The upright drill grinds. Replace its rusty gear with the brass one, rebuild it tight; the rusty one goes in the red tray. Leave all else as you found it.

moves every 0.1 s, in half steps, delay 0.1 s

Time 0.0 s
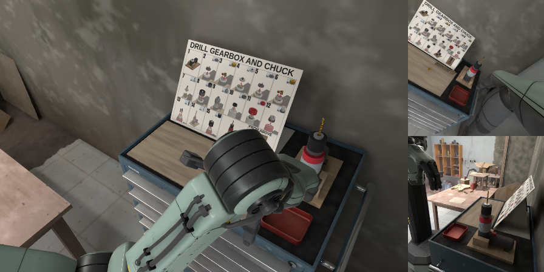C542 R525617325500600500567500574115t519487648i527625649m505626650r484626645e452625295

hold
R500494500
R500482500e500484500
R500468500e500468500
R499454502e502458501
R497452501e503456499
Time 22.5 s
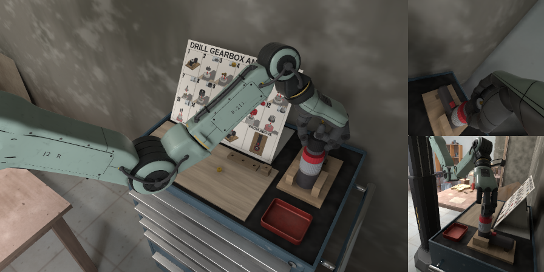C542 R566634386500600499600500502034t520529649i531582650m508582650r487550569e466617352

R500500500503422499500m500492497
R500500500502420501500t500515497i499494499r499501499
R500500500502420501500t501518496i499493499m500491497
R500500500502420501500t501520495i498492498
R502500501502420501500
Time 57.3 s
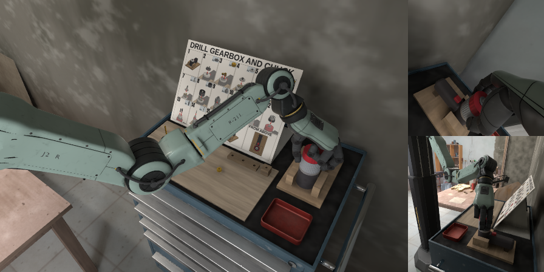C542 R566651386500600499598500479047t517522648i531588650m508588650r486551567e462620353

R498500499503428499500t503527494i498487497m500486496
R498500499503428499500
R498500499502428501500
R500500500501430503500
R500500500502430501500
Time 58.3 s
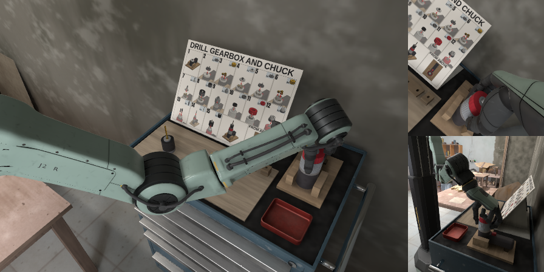C542 R566651386501600500539500592047t518522649i531588650m508588650r486551567e476611339

R500500500501442503500
R500500500499448502500t502515498i499492499m500492498
R498500499499458502500t500502500i500499500m500499500
R498500499499472502500t499500500i500501500m500501500
R498500499t499500500m500501500
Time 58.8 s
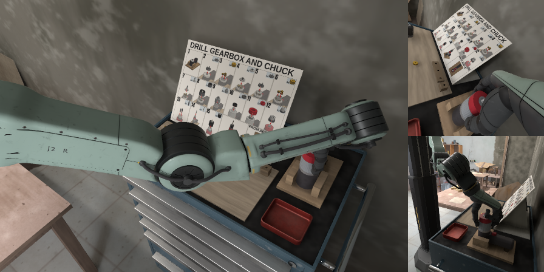C542 R566651386500600500497500600050t519520649i531589650m508589650r486551567e488593340

Rt499500500i500501500m500501500
R498500499500502500500t499499500i500501500m500501500
R500500500500510500500t499496500i500504500m500504500
R500500500500522500500i500504500m500505500
R497500501500534500500t500497500i500503500r500499501
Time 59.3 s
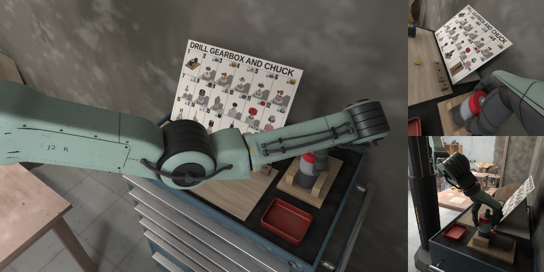C542 R566651386500600500504500600057t518517649i531593650m508593650r486551567e486597339

R497500501500544500500t501500500m500501500r500498506
R500500500500552500500t501501500i499500500
R500500500501556498500r500500508
R499500502501562498500t501501500r500499507
R499500502500568500500
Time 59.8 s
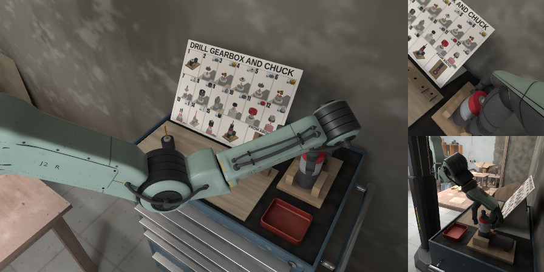C542 R566651386500600500553500585058t519517649i531594650m508595650r486549576e473614339

R499500502498570499500r500499503
R499502502498570499500
R499502502498572499500
R502500501498572499500
R502500501498570499500
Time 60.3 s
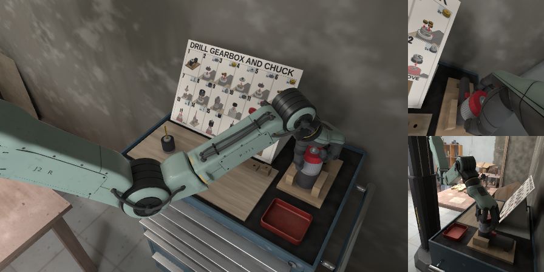C542 R566651386500600501595500532058t519517649i531594650m508595650r486549579e462622345

R499500502497570501500
R499500502497572501500
R502500501498572499500
R502500501497572501500
R499500502497574501500
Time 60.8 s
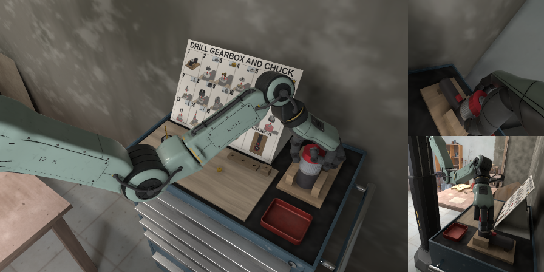C542 R566651386500600501593500464058t519517649i531594650m508595650r486549579e462619355

R499500502497576501500
R499500502497570501500
R499498502497560501500
R500498500499554502500
R500498500499548502500t500503500i500497500m500496500
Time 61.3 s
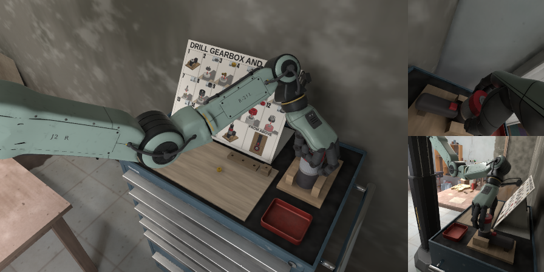C542 R566651386501600501554500416058t519517649i531594650m508595650r486549579e471603366

R500498500499540502500t500505500i500495500m500494500
R500498500499528502500t500505500i500495500
Rt500505500i500495500m500495500
Rt501505499i500498500m500497499
R498498499500498500500t502519497i499492499m500491497r500500497
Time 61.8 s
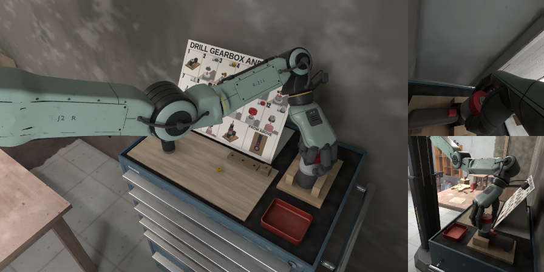C542 R566651386500600500535500406050t519521649i531590650m508590651r486549579e477593369

R499500502500496500500t503531492i498486497m499485495
R500498500t503532492i498485497r500500496
R500498500500492500500i498484496m500484495r500500497
R500498500500480500500t502527494i499485497m500485496r500500497
R500498500500466500500t502525494i499486497m500486496r500500497
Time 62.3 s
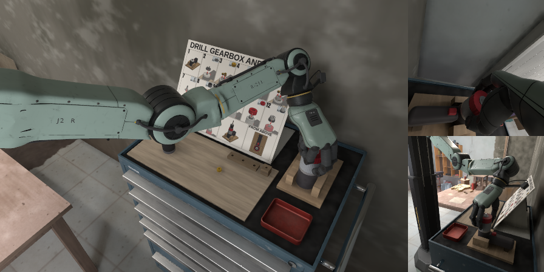C542 R566651386500600500543500410047t520523649i531589650m508589650r486549574e475597368

R498498499500452500500t501522496i499488498m500488497r500501497
R500498500501444498500t501520496i499489498m500489497r500501497
R500498500501438498500t501519496i499490498m500490497r500501497
R500498500500432500500t501518497i499491499r500501497
R500498500500426500500t500517497m500491498
